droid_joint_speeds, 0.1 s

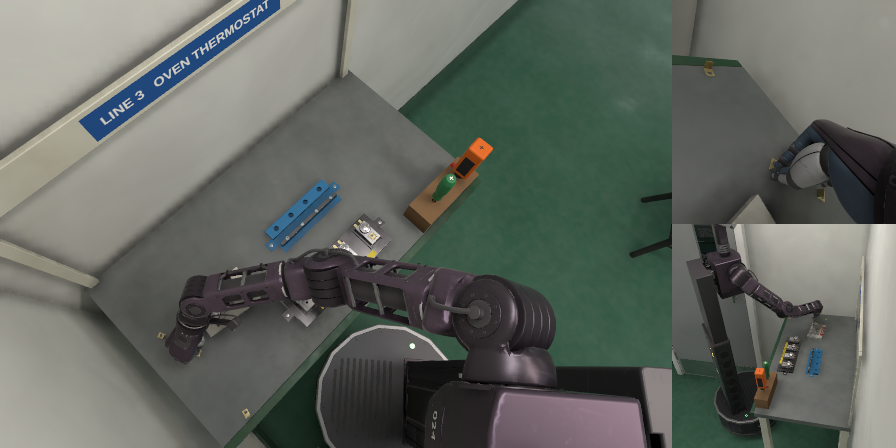R joints 37 18 -36 49 69 -56 -65, 546 -111 836, 0 0 -100, 45 89 0, 0, tips 12 33 105, 14 43 105, 5 37 62, -8 34 55, -18 33 50. Torso joints 815. Base. Camera 299 -95 1824, -4 -32 -95, -100 -7 6

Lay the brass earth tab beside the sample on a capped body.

[-0.11, 0.23, 0.02, 0.62, -0.08, -0.17, 0.44, 1.00, 0.004, 0.011, -0.001, 0.000, 0.000, 0.000, 0.000, 0.000, 0.000, 0.000, 0.000, -0.009, 0.004, 0.005, -0.009, 0.000, 0.000, 0.000, 0.00]
